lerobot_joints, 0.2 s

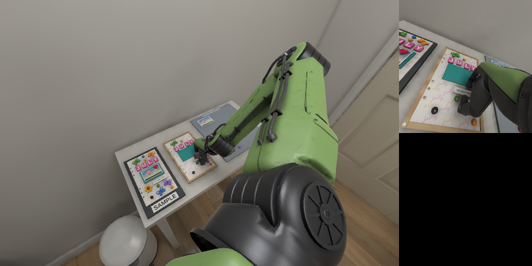R joints -59 103 125 -46 134, 359 -378 5, 4 15 -99, 86 -51 -4, 12, tips 18 28 106, 17 66 108, 6 43 74, -10 40 66. Torso joints 680. Base. Head -51 48. Camera 100 -62 626, 42 -52 -75, -78 -63 0
{"j1.pos": -58.8, "j2.pos": 103.1, "j3.pos": 124.9, "j4.pos": -46.1, "j5.pos": 133.7, "grip.pos": 12, "thumb_x.pos": 17.5, "thumb_y.pos": 27.7, "thumb_z.pos": 106.2, "index_x.pos": 17.3, "index_y.pos": 66.1, "index_z.pos": 107.8, "middle_x.pos": 6.5, "middle_y.pos": 43.3, "middle_z.pos": 74.4, "ring_x.pos": -9.9, "ring_y.pos": 39.9, "ring_z.pos": 65.6, "t1.pos": 680.3, "forward.pos": 0.0, "left.pos": 0.0, "turn_left.pos": 0.0, "pan.pos": -51.2, "tilt.pos": 48.2}

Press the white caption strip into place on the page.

{"j1.pos": -59.0, "j2.pos": 103.3, "j3.pos": 124.6, "j4.pos": -45.3, "j5.pos": 134.0, "grip.pos": 12, "thumb_x.pos": 16.8, "thumb_y.pos": 28.0, "thumb_z.pos": 106.3, "index_x.pos": 17.6, "index_y.pos": 66.3, "index_z.pos": 108.1, "middle_x.pos": 6.4, "middle_y.pos": 43.3, "middle_z.pos": 74.6, "ring_x.pos": -9.9, "ring_y.pos": 39.9, "ring_z.pos": 65.7, "t1.pos": 677.5, "forward.pos": 0.2, "left.pos": 0.0, "turn_left.pos": 0.0, "pan.pos": -51.1, "tilt.pos": 48.2}
